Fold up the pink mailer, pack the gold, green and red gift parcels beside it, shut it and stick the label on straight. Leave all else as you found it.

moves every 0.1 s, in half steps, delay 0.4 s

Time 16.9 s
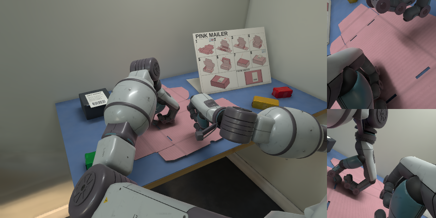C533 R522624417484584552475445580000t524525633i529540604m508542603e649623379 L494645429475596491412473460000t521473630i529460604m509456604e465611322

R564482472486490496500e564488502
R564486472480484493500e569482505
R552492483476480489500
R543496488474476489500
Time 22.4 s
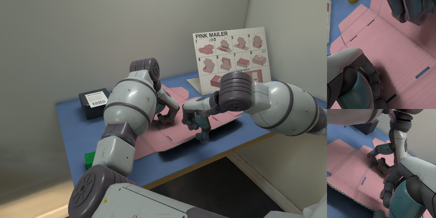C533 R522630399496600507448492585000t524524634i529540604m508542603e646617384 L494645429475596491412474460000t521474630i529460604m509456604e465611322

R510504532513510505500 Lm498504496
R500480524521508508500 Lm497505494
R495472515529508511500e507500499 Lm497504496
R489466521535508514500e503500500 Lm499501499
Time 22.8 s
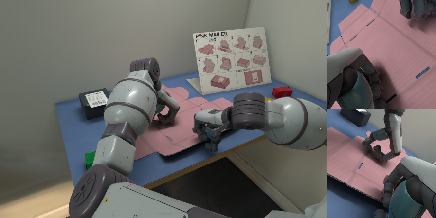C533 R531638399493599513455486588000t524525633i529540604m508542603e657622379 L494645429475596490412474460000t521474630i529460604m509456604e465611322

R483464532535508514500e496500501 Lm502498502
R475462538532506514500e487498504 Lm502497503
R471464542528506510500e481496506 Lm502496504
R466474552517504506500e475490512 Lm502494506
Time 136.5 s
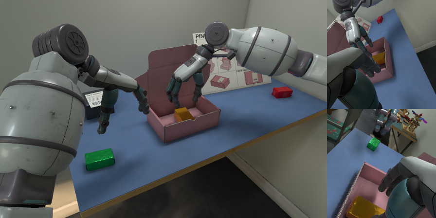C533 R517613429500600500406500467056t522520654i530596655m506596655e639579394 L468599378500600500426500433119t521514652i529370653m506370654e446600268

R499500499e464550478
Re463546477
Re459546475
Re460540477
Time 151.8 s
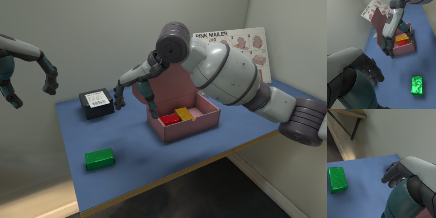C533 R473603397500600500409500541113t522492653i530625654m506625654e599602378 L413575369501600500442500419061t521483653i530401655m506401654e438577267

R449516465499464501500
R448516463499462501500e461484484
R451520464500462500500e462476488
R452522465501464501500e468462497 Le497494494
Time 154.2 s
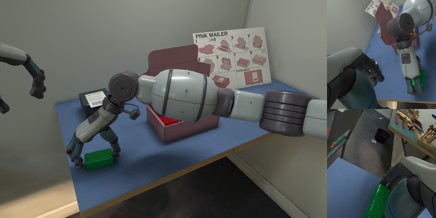C533 R444633375500600500406500465091t522503653i530615655m506614655e578590372 L408576366500600500445500417061t521483653i530401655m506401654e436576263

Ri500496500m500495500
Ri500496500m500495500
Ri500496500m500495500
Ri500496500m500501500
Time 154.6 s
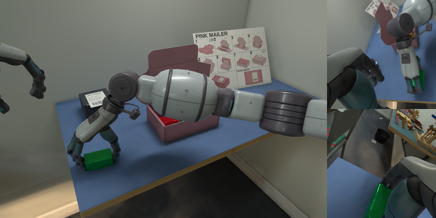C533 R444633375500600500406500465087t522502653i530610655m506608655e578590372 L408576366500600500445500417061t521483653i530401655m506401654e436576263

Ri500496500
Ri500496500
Rt500505501i500499500m500497500
Rt500511501i500496500m500495500
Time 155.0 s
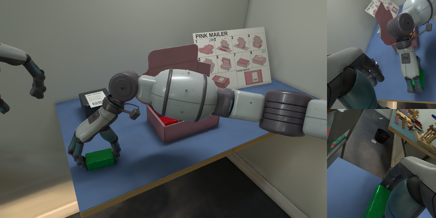C533 R444633375500600500406500465083t522501653i530605655m506604655e578590372 L408576366500600500445500417061t521483653i530401655m506401654e436576263

R500490500t500517501i500492500m500493499
R500458500t500515500i500491499
R507430502500504500500
R528428513500514500500
R551444524500524500500
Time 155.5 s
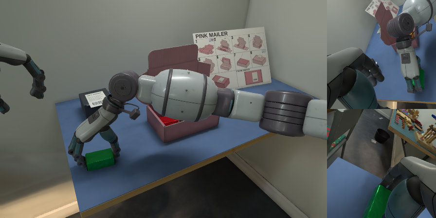C533 R444633375500600500406500465081t522502654i530604655m506604655e578590372 L408576367500600500445500417061t521483653i530401655m506401654e436576263

R566456532500532500500e576492545
R572464535499536501500e583494544
R575470535500536500500e583496538
R576474533499536499500e579494534
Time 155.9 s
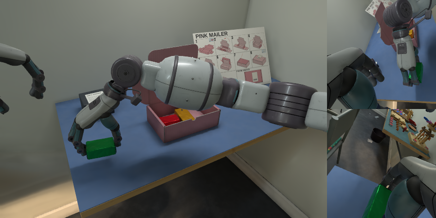C533 R448621376500600500404500471080t522503653i530603654m506603655e581586375 L408576366500600500445501417061t521483653i530401655m506401654e436576263

R576476533499536499500
R576478536500536500500
R576480536500536500500
R576482539499536499500
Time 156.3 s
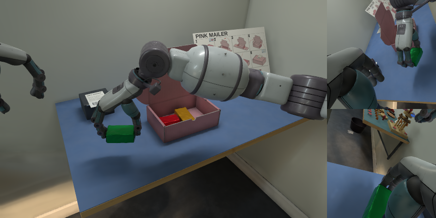C533 R465612384500600500400500501080t521503653i530603654m506603655e602585386 L408576367500600500445500417061t521483653i530401655m506401654e436576263

R576484539499534499500
R576486542500534497500e563490513
R574488543500536497500e562488512
R574488546501536499500e559492509
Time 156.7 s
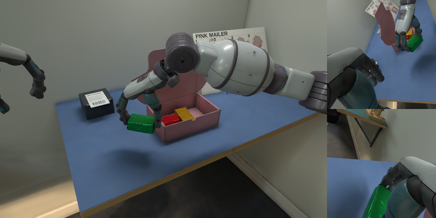C533 R480609391499600500403499524080t521503653i530603654m506603655e615585390 L408576367500600500445500417061t521483653i530401655m506401654e436576263

R573492547500536500500e556496506
R570494550499536499500
R568496554499536499500
R567498556500536497500
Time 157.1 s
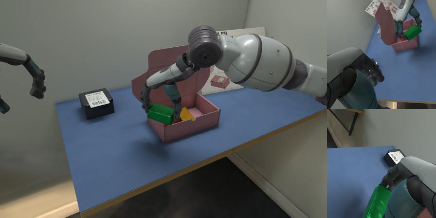C533 R496606401499600500413499549080t521503653i530603654m506603655e629584393 L408576367500600500445500417061t521483653i530401655m506401654e436576263

R564502558500536497500
R559502562501536499500e534492502
R555504566501536499500e528490501
R552506569501536499500e521494500
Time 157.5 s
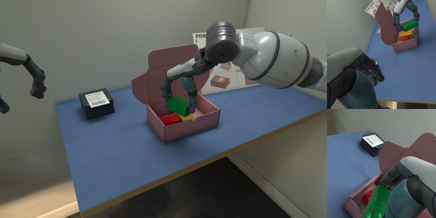C533 R511605412499600499429500571080t521503653i530603654m506603655e640583393 L408576367500600500445500417061t521483653i530401655m506401654e436576263

R545510573501536499500e513498499
R536510567500532500500e506498500
R519506539500518500500
hold
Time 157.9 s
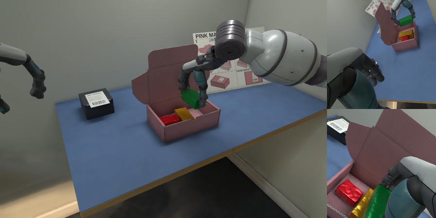C533 R523605426500600500451500587080t521503653i530603654m506603655e648582394 L408576367500600500445500417061t521483653i530401655m506401654e436576263

hold
R499498499
Rt502514501
R499508501
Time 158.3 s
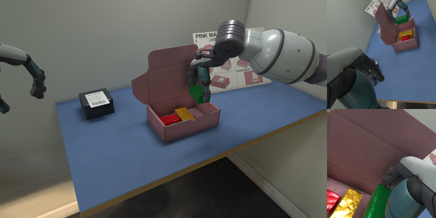C533 R530607437499600499468500595080t521503653i530603654m506603655e650582393 L408576367500600500445500417061t521483653i530401655m506401654e436576263

R496536498
R494562497501498499500
R496572498
R497568500e506526492
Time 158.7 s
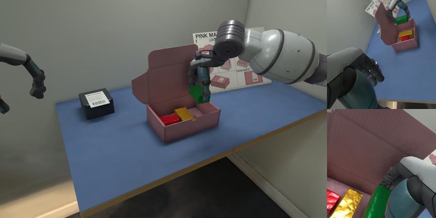C533 R530607437499600500467500595080t522503653i530603654m506603655e650582393 L408576366500600500445500417061t521483653i530401655m506401654e436576263

R500564500
R501556499t499514500
R501546499
R500532500
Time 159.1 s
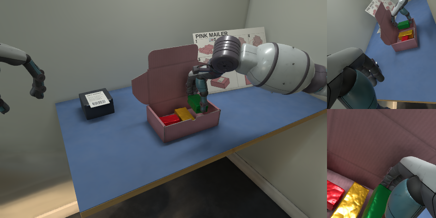C533 R529622436500600500467500594080t523503654i530603654m506603654e650589391 L408576367500600500445500417061t521483653i530401655m506401654e436576263

R500514500
R500504500
hold
hold
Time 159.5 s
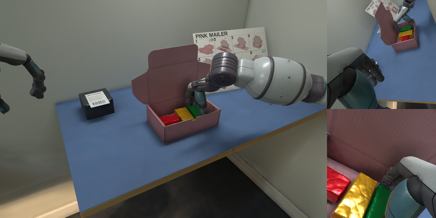C533 R529631436500600501467500594080t522503653i530603654m506603655e651593390 L408576367500600500445500417061t521483653i530401655m506401654e436576263

Rt500509501i500495500m500497500
Rt500502500i500499500m500499500
Rt500499500i500501500m500501500
hold
Ri500501500m500501500
Rt500499500i500501500m500502500
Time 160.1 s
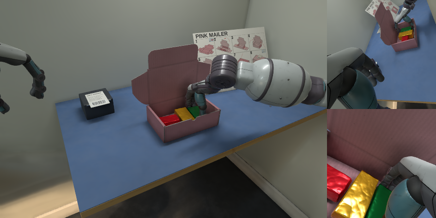C533 R529632437500600501467499594081t522502653i530603654m506603655e651594390 L408576367500600500445500417061t521483653i530401655m506401654e436576263

Rt500496500i500504500m500505500
Rt500494500i500508500m500510500
Rt500494500i500509500m500514499
Rt500495500m500513499
R500492500t500495499
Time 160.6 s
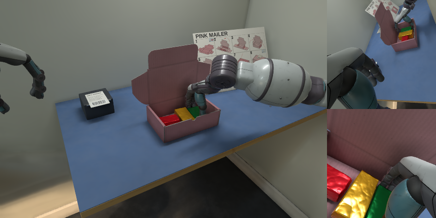C533 R529632436500600501467499594084t522501653i530605654m506604655e651594390 L408576367500600500445500417061t521483653i530401655m506401654e436576263

R500466500t500501499m500501500
R500438500m500498500e497468511
R499412499t500503499e492456515
R500414500t500502500i500498500e491460514
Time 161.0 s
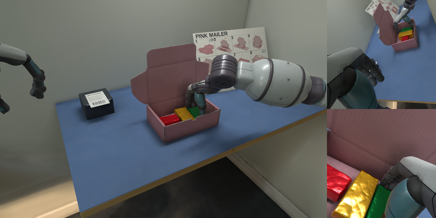C533 R529632437500600501467499594097t521497654i530614655m506615655e651594390 L408576367500600500445500417061t521483653i530401655m506401654e436576263

R500448500497500500500i499500500
Ri500501500
Ri500501500
hold
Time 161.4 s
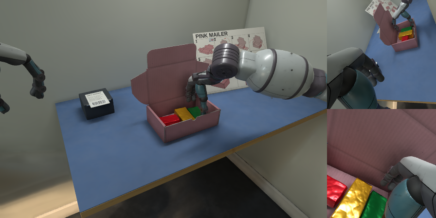C533 R529621437500600501467499594096t521499653i530615655m506616655e651588392 L408576367500600500445500417061t521483653i530401655m506401654e436576263

hold
R507494499504484499500t500501500i500499500m500499500 L540494520506514503500
R514488498507468499500t500504500i500495500m500496500 L579490542508530506500
R523484498507462499500t500508500i500492500m500492500 L601494552510536508500
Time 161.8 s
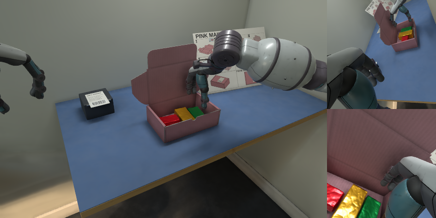C533 R529614437500600500467500594094t522501653i530615655m506615655e650585393 L408576367500600500445500417061t521483653i530401655m506401654e436576263

R524486500507462499500t500510500i500490500m500490500 L599500550512536508500
R520484498507462499500t500511500i500490500m500489500e548486497 L594512547514536506500
R517484498506462500500t500504500i500495500m500495500e545484497 L591518547513536505500
R517484498506462500500t500503500i500496500m500495500 L590522548511536506500
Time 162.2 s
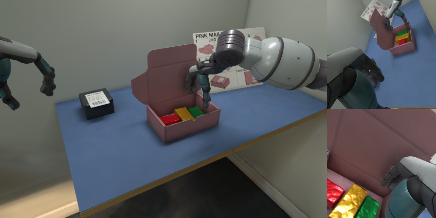C533 R530613436501600503456498590091t522502653i530613654m506614655e654585392 L416575371498600504436502423061t521483653i530401655m506401654e437578266

R520486501506462500500t500503500 L591526550511536506500
R521486502507462499500t500499500i500499500m500499500 L591532547513536505500
R520484501507462499500t500503500i500497500m500499500 L590536545513536505500
R520484501506462500500t500501500i500499500 L586540544511536506500e528520537
